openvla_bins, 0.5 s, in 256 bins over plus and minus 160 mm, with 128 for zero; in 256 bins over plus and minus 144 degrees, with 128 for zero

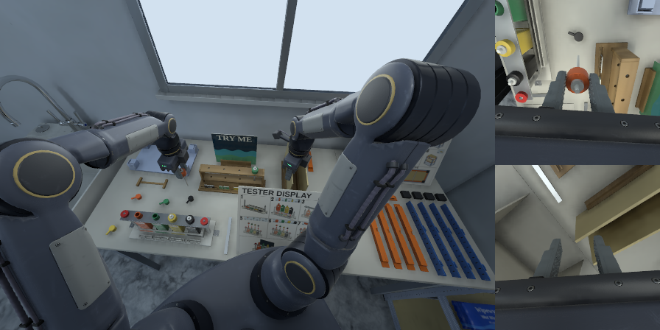R 166 29 719, 0 61 79, 58 -65 50, 42. L -243 25 699, 0 61 79, 21 -77 60, 29. Base. Head -25 52. Camera 798, 0 -61 -79

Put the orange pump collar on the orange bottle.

128 128 128 128 128 128 96 72 157 98 128 105 98 44 128 128 128 128 128
